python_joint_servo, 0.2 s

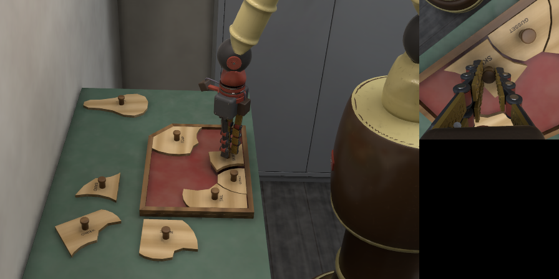R joints -3 14 43 103 0 20 -152, 481 26 67, 0 0 -100, 42 91 0, 17. Torso joints 307. Base. Camera 422 1281 1017, 7 -80 -59, -99 -11 4
arm.servo_j([-0.055, 0.251, 0.749, 1.793, -0.002, 0.342, -2.649])
arm.gripper.move(0.017)
torso.move(0.307)
base.move(0.000, 0.000, 0.000)

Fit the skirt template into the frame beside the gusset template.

arm.servo_j([-0.050, 0.248, 0.757, 1.798, 0.005, 0.321, -2.661])
arm.gripper.move(0.000)
